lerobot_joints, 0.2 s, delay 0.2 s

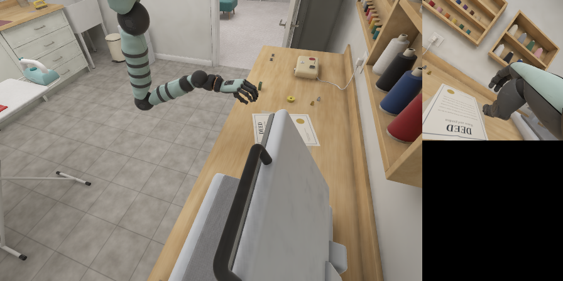R joints -154 -14 136 20 -39 -10, -379 262 1034, -54 46 -71, -52 48 71, 39, tips 15 20 124, 23 74 126, 5 74 125, -13 74 122, -34 75 109. Torso joints 372. Base. Camera 44 938 1592, -23 -66 -72, -93 36 -4
{"j1.pos": -154.5, "j2.pos": -14.5, "j3.pos": 136.4, "j4.pos": 20.2, "j5.pos": -38.5, "j6.pos": -9.5, "grip.pos": 41, "thumb_x.pos": 14.7, "thumb_y.pos": 19.7, "thumb_z.pos": 124.1, "index_x.pos": 22.9, "index_y.pos": 74.2, "index_z.pos": 125.5, "middle_x.pos": 5.0, "middle_y.pos": 74.2, "middle_z.pos": 125.2, "ring_x.pos": -13.2, "ring_y.pos": 74.5, "ring_z.pos": 121.8, "little_x.pos": -33.9, "little_y.pos": 74.9, "little_z.pos": 109.3, "t1.pos": 371.6, "forward.pos": 0.0, "left.pos": 0.0, "turn_left.pos": 0.0}

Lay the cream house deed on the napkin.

{"j1.pos": -155.0, "j2.pos": -13.7, "j3.pos": 138.4, "j4.pos": 21.7, "j5.pos": -41.0, "j6.pos": -11.2, "grip.pos": 41, "thumb_x.pos": 14.8, "thumb_y.pos": 19.6, "thumb_z.pos": 124.1, "index_x.pos": 23.3, "index_y.pos": 74.2, "index_z.pos": 125.5, "middle_x.pos": 5.0, "middle_y.pos": 74.0, "middle_z.pos": 125.1, "ring_x.pos": -13.6, "ring_y.pos": 74.2, "ring_z.pos": 121.8, "little_x.pos": -34.4, "little_y.pos": 75.0, "little_z.pos": 109.3, "t1.pos": 371.5, "forward.pos": 0.1, "left.pos": -0.1, "turn_left.pos": 0.0}
